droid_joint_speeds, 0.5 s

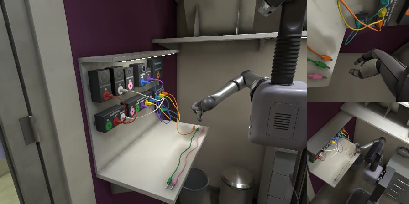R joints 117 80 39 135 20 100 -103, 396 -365 112, -6 -63 -77, 88 -40 26, 8, tips 13 25 105, 13 54 106, 5 37 62, -8 34 55. Torso joints 803. Base. Camera 168 723 534, 42 -86 -30, -90 -43 -4

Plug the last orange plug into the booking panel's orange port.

[-0.16, -0.33, -0.15, 0.00, -0.13, -0.16, -0.23, 0.90, 0.000, 0.000, 0.000, 0.000, 0.000, 0.000, 0.000, 0.000, 0.000, 0.000, 0.000, 0.000, 0.000, 0.000, 0.000, 0.000]
